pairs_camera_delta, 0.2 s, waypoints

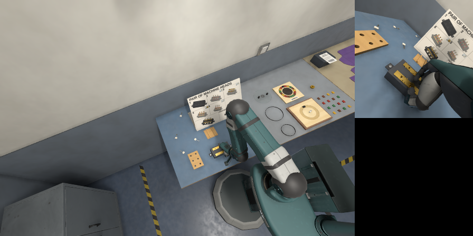R 328 244 1165, 9 50 86, -42 -76 49, 11, tips 18 28 106, 17 66 108, 6 44 72. Base. Camera 1205, -13 -48 -87

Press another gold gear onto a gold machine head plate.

position x=-1 y=-5 z=-2 rotation rx=+0.3 ry=-0.3 rz=+0.0 grip=+1 thumb thumb_x=+0 thumb_y=-1 thumb_z=+0 index index_x=+0 index_y=+1 index_z=+0 middle middle_x=+0 middle_y=+0 middle_z=+2 | base forward=+0 left=+0 turn_left=+0.0
